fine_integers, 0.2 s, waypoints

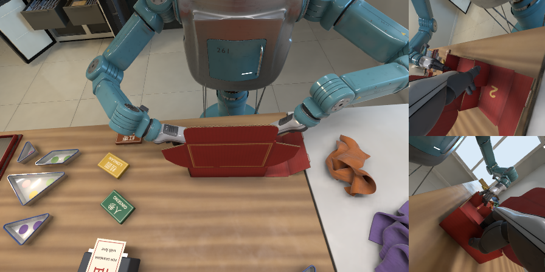R 501 -129 48, 9 23 -97, -8 97 23, 0, tips 16 39 124, 16 60 124, 7 46 60. L 495 146 60, 40 14 -91, 20 95 23, 0, tips 64 -95 80, 23 -80 104, 5 -84 111. Base. Camera 808 -10 633, -52 -11 -84, -10 99 -7
50148,-12853,4792,-1060,30176,3545,0,1583,3936,12357,1577,5978,12404,694,4598,6006,49459,14637,5955,3410,27183,2722,0,6435,-9549,8020,2282,-8034,10438,478,-8370,11077,0,0,0

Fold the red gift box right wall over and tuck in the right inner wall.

49999,-12893,2287,-1099,30499,3225,0,1583,4444,12156,1577,5782,12306,680,4532,6242,49467,14792,5151,3505,27269,3077,0,6402,-9595,8028,2399,-8303,10502,491,-8423,11271,-1,-2,-1
